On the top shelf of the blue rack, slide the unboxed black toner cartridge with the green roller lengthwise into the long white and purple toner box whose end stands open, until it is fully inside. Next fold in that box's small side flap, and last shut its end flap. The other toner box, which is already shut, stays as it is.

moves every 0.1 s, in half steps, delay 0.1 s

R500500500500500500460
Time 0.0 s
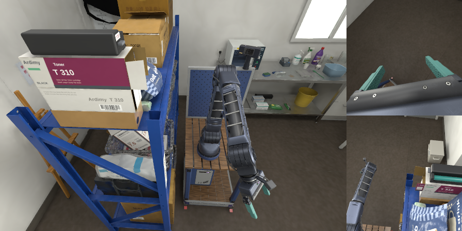C541 R580677314541581458429499429110e568614462

R492488504500504504460
R478468511499510512460
R461442520497518522500
R447420528497524530460
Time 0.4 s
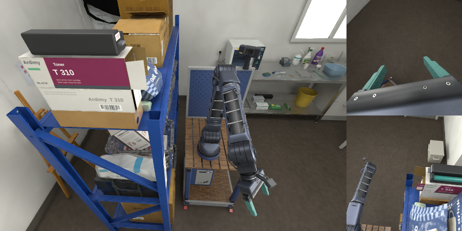C541 R578675315536582457427496432089e568614464

R437404535498528536460
R432396537498530538460
R430394539498530540460
R428394539498532540473
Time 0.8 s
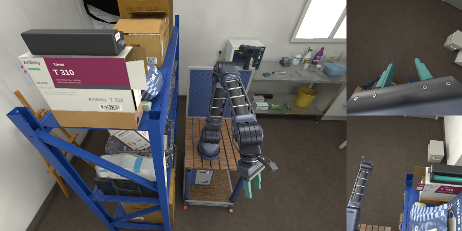C541 R568659320513587451420480444045e569613473

R430394541498532540500
R430394543498532540500
R428392545500530540500
R426390547500530540500
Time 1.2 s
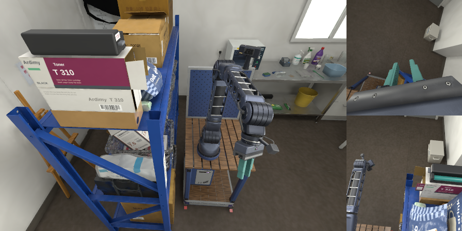C541 R556642327484585451418461459029e570614479

R422388550502532540500
R420384552502532540500
R416382554502532538500
R418380556502530538500
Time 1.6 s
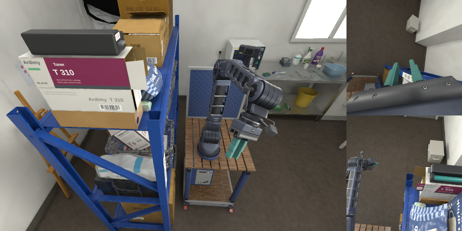C541 R543623335457579456423443473029e572614481

R416382558502530538500
R415382560504530538500
R415384562504530536500
R415384562504530536500
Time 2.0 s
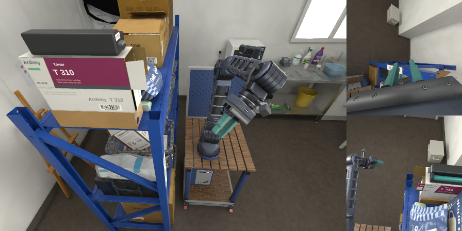C541 R529603345435568466433428484029e572614480

R413386564504530534500
R413386564503528532500
R411388566503526530500
R411392566503524526500
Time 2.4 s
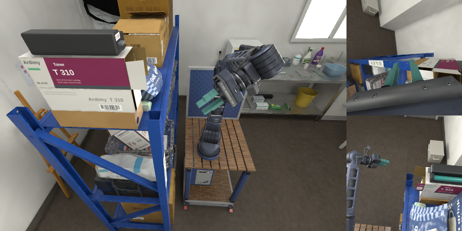C541 R515584355419555479445417493029e572613477

R409396566503522526500
R405398564503522524500
R405400566503522524500
R401404568503522522500
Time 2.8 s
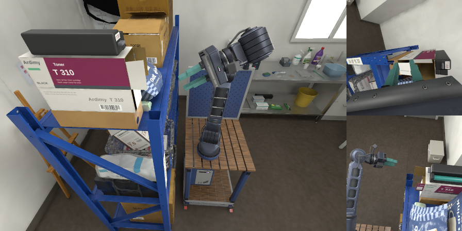C541 R500567366410543490457410498029e571613473

R399408569505520522500
R395414569503516518500
R395422567503514516500
R397432565503510512500
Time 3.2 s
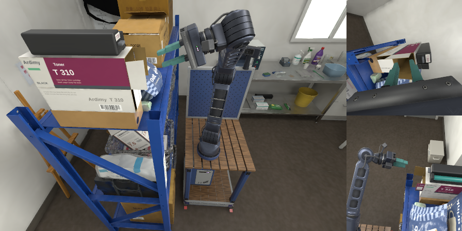C541 R483552377406533501467406501029e568613468

R410448554502508510500
R432462543
R457476526500504504500
hold
